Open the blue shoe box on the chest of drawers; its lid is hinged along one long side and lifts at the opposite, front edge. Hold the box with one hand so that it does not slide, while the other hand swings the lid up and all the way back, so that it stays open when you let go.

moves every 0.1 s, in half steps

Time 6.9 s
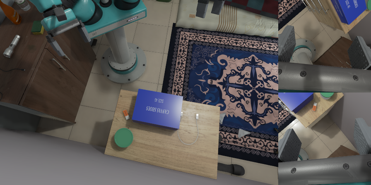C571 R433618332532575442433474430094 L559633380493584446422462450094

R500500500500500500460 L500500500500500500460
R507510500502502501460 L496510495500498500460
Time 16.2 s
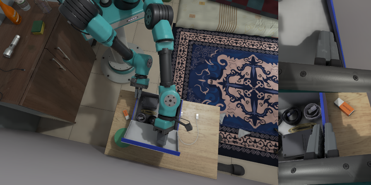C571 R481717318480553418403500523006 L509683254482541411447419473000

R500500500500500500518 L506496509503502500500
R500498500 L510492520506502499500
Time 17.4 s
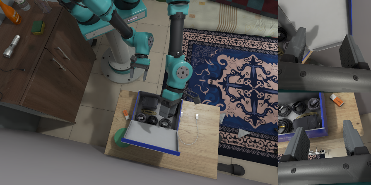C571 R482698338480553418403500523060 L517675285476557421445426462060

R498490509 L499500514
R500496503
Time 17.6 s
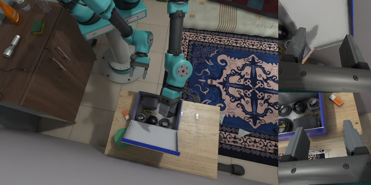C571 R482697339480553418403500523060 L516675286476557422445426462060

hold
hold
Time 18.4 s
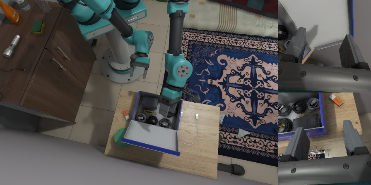C571 R482698339480553418403500524060 L516675286476557422445426462060

done
